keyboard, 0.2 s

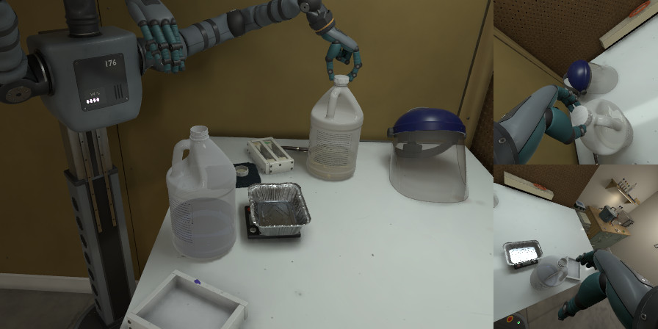R -171 223 856, 0 100 0, 66 0 -75, 96, tips 15 -12 123, 21 106 124, 4 106 125, -13 107 122, -28 104 102. L 270 340 1146, -1 100 0, -100 -1 -3, 34, tips 15 -22 124, 24 -72 126, 6 -69 124, -10 -41 57, -22 -41 52. Camera 643, 0 48 88, 100 -1 0

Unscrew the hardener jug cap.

L> f1 q20 x15 thumb 0 -1 0 little 0 -1 -1
